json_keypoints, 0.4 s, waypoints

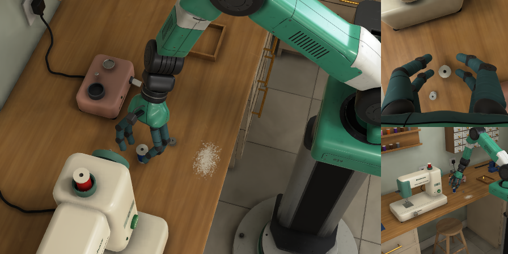R 204 -496 69, 48 -13 -87, -26 -97 0, 47, tips 18 -31 146, 18 31 147, -18 31 146, -18 -31 146. Camera 799 -199 1268, -49 -14 -86, -28 96 1
{"arm": {"points": [146.1, -480.4, 173.7, 212.2, -463.8, 69.5, 194.9, -528.0, 69.5], "thumb": [18.4, -31.4, 146.5], "index": [18.4, 31.1, 146.6], "middle": [-18.4, 31.3, 146.5], "ring": [-18.4, -31.2, 146.3]}}

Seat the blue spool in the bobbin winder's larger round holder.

{"arm": {"points": [147.0, -481.1, 153.4, 213.2, -464.5, 49.2, 195.8, -528.8, 49.2], "thumb": [18.4, -31.6, 146.5], "index": [18.4, 31.3, 146.6], "middle": [-18.4, 31.5, 146.5], "ring": [-18.4, -31.1, 146.3]}}
